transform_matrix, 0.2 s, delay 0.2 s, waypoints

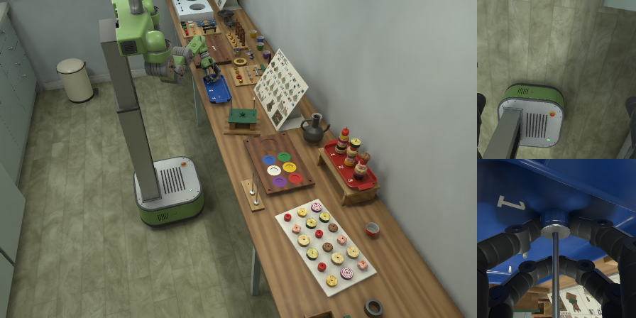R 430 191 882, 25 -52 -82, 90 44 0, 16, tips 17 -17 146, 18 16 145, -18 4 142, -18 -5 142. L 95 750 933, 0 0 -100, 100 10 0, 126, tips 18 74 147, 18 -74 147, -18 -74 147, -18 74 147. Base. Camera 4 -1731 2141, 20 67 -71, 96 -29 0
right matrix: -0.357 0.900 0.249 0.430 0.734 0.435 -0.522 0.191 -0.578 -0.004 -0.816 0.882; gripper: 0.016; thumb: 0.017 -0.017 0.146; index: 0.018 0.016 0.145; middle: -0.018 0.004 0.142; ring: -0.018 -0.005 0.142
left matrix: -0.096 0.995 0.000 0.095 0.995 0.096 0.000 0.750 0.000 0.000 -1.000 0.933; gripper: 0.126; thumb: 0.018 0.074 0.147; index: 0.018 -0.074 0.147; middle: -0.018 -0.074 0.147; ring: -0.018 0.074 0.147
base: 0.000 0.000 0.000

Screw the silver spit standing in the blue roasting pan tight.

right matrix: -0.348 0.905 0.244 0.430 0.740 0.425 -0.521 0.192 -0.575 0.000 -0.818 0.883; gripper: 0.012
left matrix: -0.093 0.996 0.003 0.095 0.996 0.093 -0.001 0.750 -0.001 0.003 -1.000 0.934
